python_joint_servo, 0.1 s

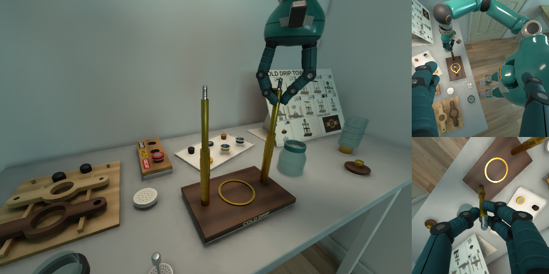R joints 84 58 -55 94 89 -101 -9, 502 -206 993, 0 0 -100, 46 89 0, 0, tips 0 -8 146, 12 10 146, -12 5 145. L joints 112 55 -29 77 -49 107 -101, 380 84 1381, -16 -67 -72, -98 5 17, 126, tips 0 75 145, 12 -74 147, -12 -74 147. Torso joints 469. Base. Head -9 24. Camera 199 -14 1053, 90 -14 -41, -15 -99 0
right.servo_j([1.474, 1.017, -0.959, 1.649, 1.554, -1.756, -0.153])
right.gripper.move(0.000)
right.move_thumb(0.000, -0.008, 0.146)
right.move_index(0.012, 0.010, 0.146)
right.move_middle(-0.012, 0.005, 0.145)
left.servo_j([1.948, 0.955, -0.501, 1.343, -0.852, 1.863, -1.757])
left.gripper.move(0.126)
left.move_thumb(0.000, 0.075, 0.145)
left.move_index(0.012, -0.074, 0.147)
left.move_middle(-0.012, -0.074, 0.147)
torso.move(0.469)
base.move(0.000, 0.000, 0.000)
head.move(-0.150, 0.420)

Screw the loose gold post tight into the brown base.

right.servo_j([1.474, 1.013, -0.958, 1.657, 1.552, -1.757, 0.312])
right.move_thumb(0.000, 0.000, 0.142)
right.move_index(0.012, 0.005, 0.144)
right.move_middle(-0.012, 0.003, 0.145)
left.servo_j([1.947, 0.956, -0.500, 1.343, -0.852, 1.864, -1.758])
